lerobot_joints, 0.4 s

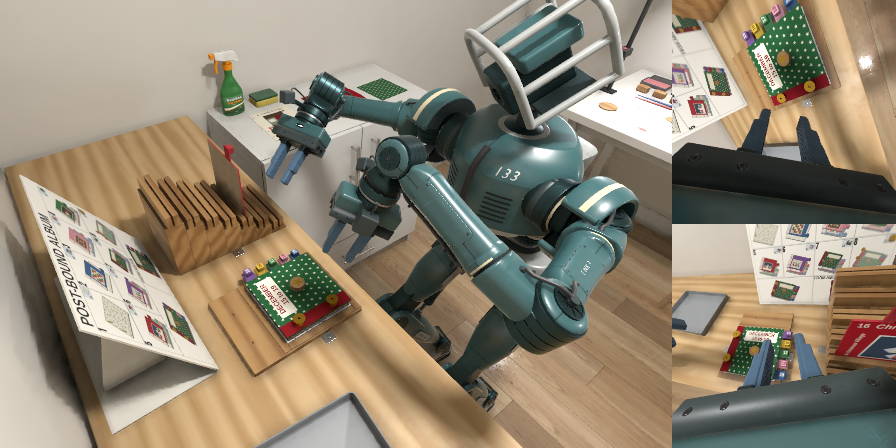R joints 76 60 -45 124 -109 76 34, 496 -196 222, 74 35 -58, 43 -90 0, 28. L joints 99 22 -68 99 -99 99 -50, 484 30 198, 40 -15 -90, -74 53 -41, 36. Torso joints 257. Base. Camera 774 486 749, -39 -63 -67, -86 51 2
{"right_j1.pos": 76.0, "right_j2.pos": 60.2, "right_j3.pos": -45.2, "right_j4.pos": 124.0, "right_j5.pos": -109.1, "right_j6.pos": 75.7, "right_j7.pos": 34.2, "right_grip.pos": 26, "left_j1.pos": 98.9, "left_j2.pos": 22.2, "left_j3.pos": -68.4, "left_j4.pos": 99.1, "left_j5.pos": -99.0, "left_j6.pos": 99.2, "left_j7.pos": -49.6, "left_grip.pos": 32, "t1.pos": 256.9, "forward.pos": 0.0, "left.pos": 0.0, "turn_left.pos": 0.0}

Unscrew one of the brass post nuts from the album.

{"right_j1.pos": 67.2, "right_j2.pos": 63.4, "right_j3.pos": -46.1, "right_j4.pos": 122.5, "right_j5.pos": -108.4, "right_j6.pos": 64.6, "right_j7.pos": 24.8, "right_grip.pos": 26, "left_j1.pos": 96.1, "left_j2.pos": 17.9, "left_j3.pos": -73.8, "left_j4.pos": 89.9, "left_j5.pos": -93.5, "left_j6.pos": 100.4, "left_j7.pos": -99.3, "left_grip.pos": 32, "t1.pos": 256.9, "forward.pos": 0.0, "left.pos": 0.0, "turn_left.pos": 0.0}
